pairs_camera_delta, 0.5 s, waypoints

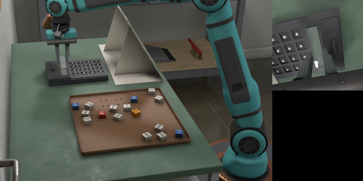R -286 -121 1775, -1 89 46, -97 10 -23, 23. Base. Camera 791, 2 -89 -46

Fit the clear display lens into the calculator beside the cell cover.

position x=+0 y=+7 z=+4 rotation rx=+0.1 ry=+0.0 rz=+0.1 grip=-23 | base forward=+0 left=+0 turn_left=+0.0
